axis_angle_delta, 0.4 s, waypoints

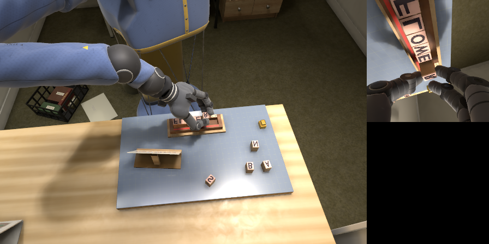R 577 -90 902, 18 57 -80, -77 59 24, 13, tips 0 -19 176, 15 21 179, -15 12 175. Camera 944 -335 1572, -48 21 -85, 46 89 -4

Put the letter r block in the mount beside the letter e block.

position: -0.2 -0.3 -0.7; rotation: 0.85 0.31 -0.42 1.8; gripper: 0.0; thumb: 0.0 0.7 -0.2; index: 0.0 -1.2 -0.4; middle: 0.0 0.2 0.1
